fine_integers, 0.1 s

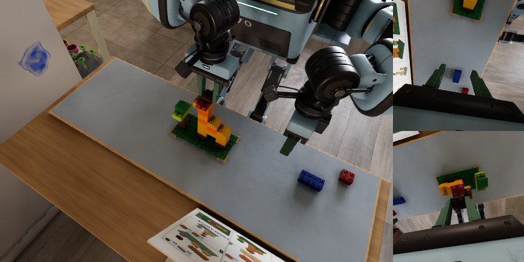R 492 42 203, -1 0 -100, 1 -100 0, 31. L 487 270 166, 1 0 -100, -100 -1 -1, 60. Base. Camera 877 240 660, -49 -29 -82, -53 85 1
49184,4171,20257,31370,147,-109,3067,48706,26999,16583,-22264,22103,-105,5968,0,0,0

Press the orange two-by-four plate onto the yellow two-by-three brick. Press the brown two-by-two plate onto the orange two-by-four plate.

49318,4172,19954,30842,140,620,36,48716,26972,16602,-22278,22101,-101,5968,2,2,0
